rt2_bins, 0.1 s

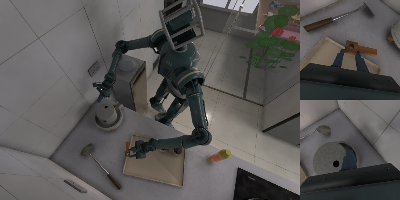R 632 -31 193, 64 24 -73, 36 -93 1, 0. L 523 397 81, 68 -17 -71, -24 -97 1, 35. Base. Camera 468 629 1101, -19 -49 -85, -93 36 0

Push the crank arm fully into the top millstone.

0 124 128 128 128 126 114 255 136 118 133 128 128 126 198 128 128 128
